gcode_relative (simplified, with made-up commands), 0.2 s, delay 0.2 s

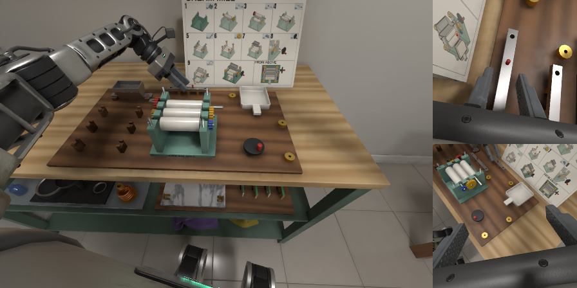R 420 -173 1146, 40 64 -66, 91 -31 26, 110. L 615 260 847, 14 -63 -77, -98 -21 0, 34. Base. Head 14 50. Camera 115 19 1166, 62 16 -77, 24 -97 0

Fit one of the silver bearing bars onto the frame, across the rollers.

T2 G91 G1 X0.4 Y0.8 Z-0.5
